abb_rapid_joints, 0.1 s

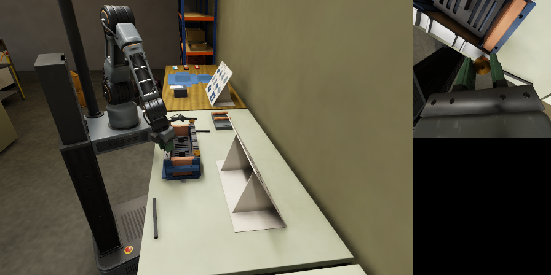R joints 77 16 134 21 33 -117, 167 -297 174, 19 8 -98, 36 -93 0, 29. Torso joints 579. Base. Camera -77 -1053 682, 43 74 -51, 87 -49 2
MoveAbsJ [77.0,16.2,134.2,21.5,33.3,-116.5], vmax, fine, tool0;
g_MoveTo 28.7;
Set_torso [578.8];
Set_base [0.0,0.0,0.0];

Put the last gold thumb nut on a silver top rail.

MoveAbsJ [78.0,17.7,134.5,22.8,31.8,-120.5], vmax, fine, tool0;
g_MoveTo 0.0;
Set_base [0.1,0.0,0.0];
